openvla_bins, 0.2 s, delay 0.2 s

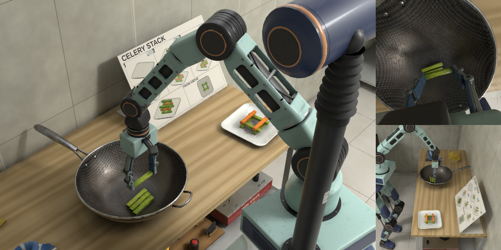R -140 155 1559, 0 77 64, 66 -48 58, 80. Base. Camera 1204, 0 -77 -64

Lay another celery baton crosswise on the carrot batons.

154 101 137 128 147 144 143 128 128 128
